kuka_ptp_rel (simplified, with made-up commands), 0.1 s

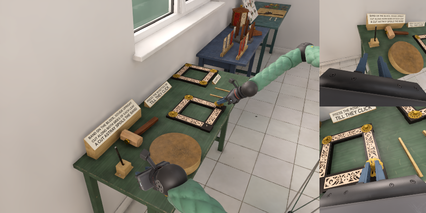R joints 69 63 -92 130 -159 70 85, 702 -274 837, 74 -4 -67, -6 -100 0, 15. L joints 36 90 -42 116 -94 33 2, 727 527 994, 71 -34 -61, -43 -90 0, 30. Torso joints 627. Base. Camera 376 1005 1688, 42 -71 -57, -86 -50 -1

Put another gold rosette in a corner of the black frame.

R: PTP_REL {A1 -0.18, A2 0.16, A3 -0.12, A4 0.15, A5 -0.30, A6 -0.06, A7 0.16}
R: GRIP(0.0)
